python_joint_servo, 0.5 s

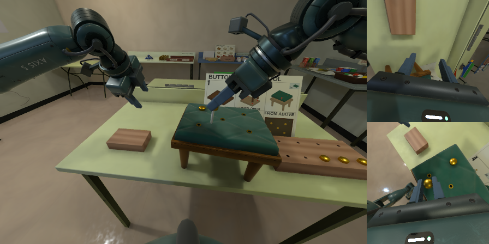R joints 121 49 -85 116 -67 68 12, 402 -70 1066, 30 52 -80, 87 -49 1, 23. L joints 109 45 -80 107 -96 88 -40, 513 160 1033, 53 -11 -84, 82 -18 54, 59. Torso joints 257. Base. Camera 117 2 1203, 82 2 -57, 3 -100 0
right.servo_j([2.106, 0.849, -1.491, 2.032, -1.166, 1.194, 0.217])
right.gripper.move(0.023)
left.servo_j([1.895, 0.783, -1.396, 1.861, -1.678, 1.527, -0.693])
left.gripper.move(0.059)
torso.move(0.257)
base.move(0.000, 0.000, 0.000)

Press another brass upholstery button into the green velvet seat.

right.servo_j([2.089, 0.797, -1.504, 2.004, -1.197, 1.171, 0.235])
right.gripper.move(0.000)
